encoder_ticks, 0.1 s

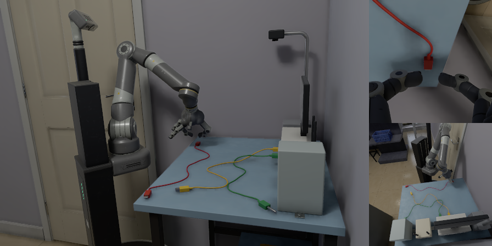R joints -61 27 -107 136 -98 -86 -7, 411 -85 58, 29 35 -89, -71 70 5, 26, tips 0 -25 158, 30 124 157, 0 24 160, -30 125 156. Torso joints 650. Camera -352 -1401 505, 46 86 -24, 87 -48 -6
1354,2359,831,3594,927,1074,1963,26,0,-25,158,30,124,157,0,24,160,-30,125,156,650

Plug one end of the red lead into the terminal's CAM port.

1385,2358,877,3608,938,1107,1937,26,0,-26,158,30,124,158,0,24,160,-30,125,156,650
